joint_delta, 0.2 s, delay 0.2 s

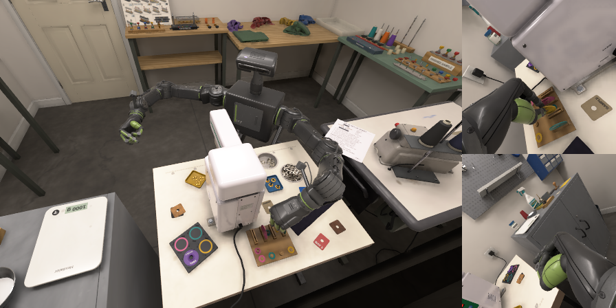R joints 81 76 -67 98 113 -25 61, 575 -296 908, 36 92 -17, 93 -37 0, 0, tips 21 44 80, 17 48 125, 6 44 74, -10 40 66, -22 39 60. L joints 105 41 -77 46 106 -86 -38, 610 330 855, 0 0 -100, -69 72 0, 0, tips 15 -39 125, 17 -52 126, 6 -44 65, -10 -41 58, -21 -40 53. Torso joints 103. Base. Camera 967 307 1515, -62 -28 -73, -45 89 4

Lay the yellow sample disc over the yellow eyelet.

Rt500500500i500500500m500500501r500500500l500500500 L569474536418491449472501t501490497i501509497m500499499r499499499l500499500 B500500500
